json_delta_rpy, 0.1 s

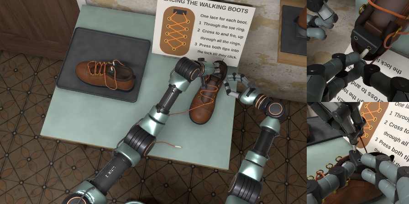R 785 -45 937, 36 88 -32, 93 -35 9, 8, tips 0 -13 146, 12 12 147, -12 12 147. L 805 30 950, 60 -34 -73, -20 81 -55, 0, tips 0 4 144, 12 -5 147, -12 -2 146. Base. Camera 134 4 2144, 33 15 -93, 43 -90 1

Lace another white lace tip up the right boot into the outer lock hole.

{"left": {"position": {"x": 0.4, "y": 0.2, "z": -0.8}, "thumb": {"thumb_x": 0.0, "thumb_y": -1.1, "thumb_z": -1.0}, "middle": {"middle_x": 0.0, "middle_y": 1.5, "middle_z": -0.7}}}
